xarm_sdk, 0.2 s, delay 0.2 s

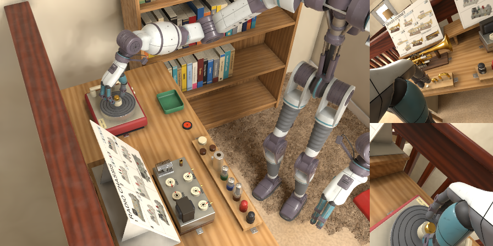R 644 -608 141, -1 0 -100, 99 -11 -1, 34, tips 21 31 153, 34 85 154, 9 86 154. L 556 356 212, 0 0 -100, -100 0 0, 119, tips 21 14 152, 30 -130 154, 6 -130 154. Base. Camera 1369 478 1404, -48 -45 -75, -68 73 0
right.set_servo_cartesian([643.7, -608.0, 141.2, -179.7, -0.1, 83.7])
right.set_gripper_position(241)
right.move_thumb(21.4, 31.0, 153.1)
right.move_index(33.8, 84.9, 154.2)
right.move_middle(9.2, 85.5, 154.1)
left.set_servo_cartesian([555.7, 356.1, 212.0, -179.9, 0.1, -90.0])
left.set_gripper_position(850)
left.move_thumb(21.4, 13.5, 151.9)
left.move_index(29.9, -129.6, 153.6)
left.move_middle(5.8, -130.1, 154.5)
base.move(0.0, 0.0, 0.0)

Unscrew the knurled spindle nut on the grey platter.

right.set_servo_cartesian([643.6, -608.9, 141.5, -180.5, 0.3, 35.9])
right.set_gripper_position(244)
right.move_thumb(21.6, 30.5, 153.1)
right.move_index(33.8, 85.0, 154.2)
right.move_middle(9.2, 85.8, 153.9)
left.set_servo_cartesian([555.9, 356.0, 212.3, -179.9, 0.2, -90.0])
left.move_middle(5.8, -130.0, 154.5)
base.move(-0.1, -0.1, 0.0)
